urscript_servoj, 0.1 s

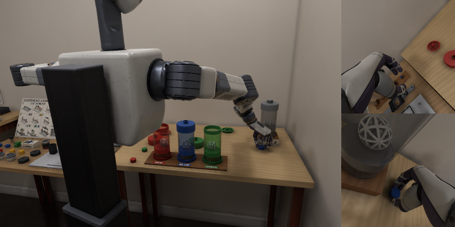R joints 76 20 -119 37 73 -74 120, 675 -372 840, 0 0 -100, 0 -100 0, 24, tips 15 24 124, 24 63 126, 6 63 125, -10 40 66, -21 39 59. L joints 118 91 -115 125 68 -61 39, 467 390 1093, 1 0 -100, -100 0 -1, 32, tips 15 -24 124, 24 -70 125, 6 -70 125, -10 -40 66, -22 -39 60. Torso joints 777. Base. Camera -520 -517 1391, 83 47 -30, 48 -87 -5
servoj([1.3318, 0.3407, -2.0840, 0.6423, 1.2822, -1.2979, 2.0946]) # right
rq_move(191) # right
set_thumb([0.015, 0.024, 0.124]) # right
set_index([0.024, 0.063, 0.126]) # right
set_middle([0.006, 0.063, 0.125]) # right
set_ring([-0.010, 0.040, 0.066]) # right
set_little([-0.021, 0.039, 0.059]) # right
servoj([2.0515, 1.5950, -2.0139, 2.1785, 1.1884, -1.0704, 0.6781]) # left
rq_move(171) # left
set_thumb([0.015, -0.024, 0.124]) # left
set_index([0.024, -0.070, 0.125]) # left
set_middle([0.006, -0.070, 0.125]) # left
set_ring([-0.010, -0.040, 0.066]) # left
set_little([-0.022, -0.039, 0.060]) # left
set_torso([0.777])
set_base([0.000, 0.000, 0.0000])

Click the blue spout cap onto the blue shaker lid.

rq_move(235) # right
set_thumb([0.018, 0.049, 0.117]) # right
set_index([0.022, 0.051, 0.121]) # right
set_middle([0.006, 0.054, 0.121]) # right
set_ring([-0.010, 0.040, 0.063]) # right
set_little([-0.021, 0.039, 0.057]) # right
rq_move(172) # left
set_middle([0.006, -0.071, 0.125]) # left
set_little([-0.021, -0.039, 0.060]) # left
set_base([0.000, 0.000, 0.0002])
